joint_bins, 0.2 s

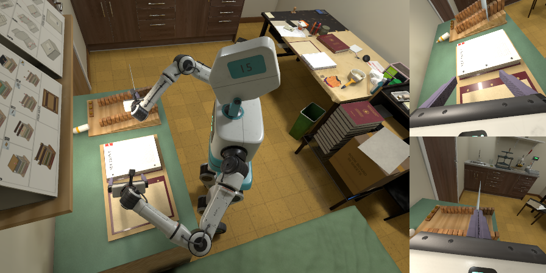R joints 124 -8 -137 76 92 -101 -50, 566 -199 252, 32 -85 -42, -93 -36 2, 1. L joints 45 63 -38 101 -80 67 -51, 521 235 123, 32 -63 -71, -94 -31 -15, 128. Torso joints 375. Base. Camera 243 693 1151, -6 -59 -80, -99 -5 12

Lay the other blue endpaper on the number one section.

137 125 125 127 132 127 123 2 128 128 128 128 128 128 128 255 127 128 128 128
